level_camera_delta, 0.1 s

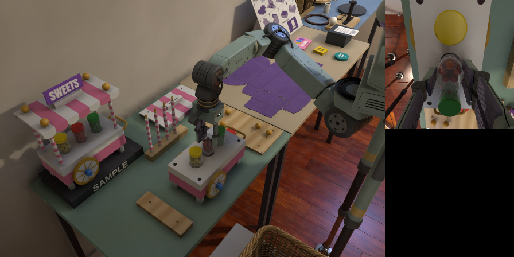R 27 757 811, 0 100 0, -77 0 63, 40. Base. Camera 936, -2 66 75, 100 3 0

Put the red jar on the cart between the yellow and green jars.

R499503501500500500491 B500500500
